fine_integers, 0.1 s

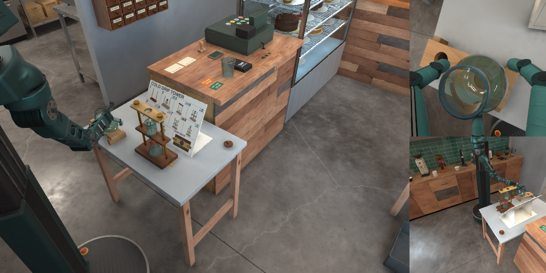R 228 584 92, 12 50 -86, 30 -84 -45, 105, tips 0 -59 153, 54 31 153, -53 31 153. Base. Camera 356 -882 1181, 21 72 -66, 95 -31 -3
22755,58378,9183,-26006,-3637,-2685,10526,0,-5945,15286,5370,3101,15288,-5312,3067,15279,0,0,0

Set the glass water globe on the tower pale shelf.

22752,58374,9171,-26008,-3637,-2682,9757,0,-5778,15286,4946,2829,15285,-4733,2764,15276,8,0,-3
